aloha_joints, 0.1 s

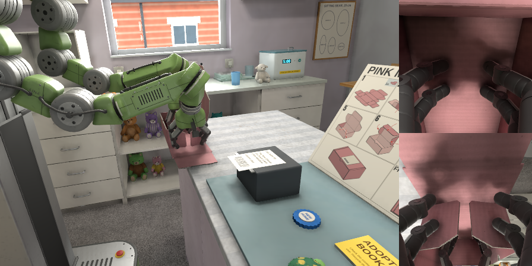R joints -1 -4 48 61 81 -135 -126, 503 -65 891, -5 50 -87, -100 -10 0, 70, tips 19 -43 146, 18 43 146, -18 43 146, -18 -44 146. L joints -13 -12 63 53 48 -131 -113, 490 102 868, 0 0 -100, 99 10 0, 41, tips 19 28 147, 18 -28 147, -18 -28 147, -18 28 147. Torso joints 734. Base. Camera 441 -850 1208, 12 93 -35, 99 -14 -5
[-0.225, -0.212, 1.100, 0.931, 0.838, -2.292, -1.980, 0.32, 0.019, 0.028, 0.147, 0.018, -0.028, 0.147, -0.018, -0.028, 0.147, -0.018, 0.028, 0.147, -0.018, -0.063, 0.841, 1.073, 1.418, -2.348, -2.194, 0.55, 0.019, -0.043, 0.146, 0.018, 0.043, 0.146, -0.018, 0.043, 0.146, -0.018, -0.044, 0.146, 0.734, 0.000, 0.000, 0.000]

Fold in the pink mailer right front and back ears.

[-0.229, -0.210, 1.063, 0.940, 0.805, -2.251, -2.001, 0.31, 0.019, 0.028, 0.147, 0.018, -0.027, 0.148, -0.018, -0.026, 0.148, -0.018, 0.031, 0.148, -0.068, -0.056, 0.833, 1.073, 1.397, -2.315, -2.175, 0.55, 0.019, -0.044, 0.147, 0.018, 0.043, 0.146, -0.018, 0.043, 0.146, -0.018, -0.042, 0.147, 0.733, 0.000, 0.000, 0.000]
